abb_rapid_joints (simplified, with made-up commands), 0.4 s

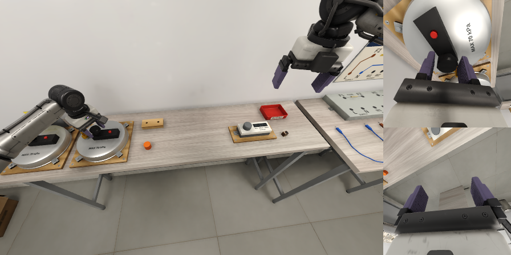R joints 123 28 -111 68 -61 97 -143, 609 -213 368, 0 0 -100, 0 -100 0, 94. L joints 68 64 -63 84 80 -96 -92, 540 489 106, 0 0 -100, -94 34 0, 50. Torso joints 299. Base. Camera 235 12 592, 62 10 -78, 16 -99 0
T_ROB_R: MoveAbsJ [123.3,27.6,-111.3,68.0,-61.4,96.9,-143.5], v10, fine, tool0;
T_ROB_R: g_MoveTo 94.0;
T_ROB_L: MoveAbsJ [68.2,63.8,-62.8,84.2,80.0,-96.4,-92.0], v10, fine, tool0;
T_ROB_L: g_MoveTo 49.8;
Set_torso [298.6];
Set_base [0.0,0.0,0.0];

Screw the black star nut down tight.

T_ROB_R: MoveAbsJ [123.3,27.7,-111.4,68.0,-61.4,96.9,-143.5], v10, fine, tool0;
T_ROB_L: MoveAbsJ [66.5,63.4,-60.4,84.2,78.9,-97.2,-38.9], v30, fine, tool0;
Set_base [-0.1,0.1,0.0];
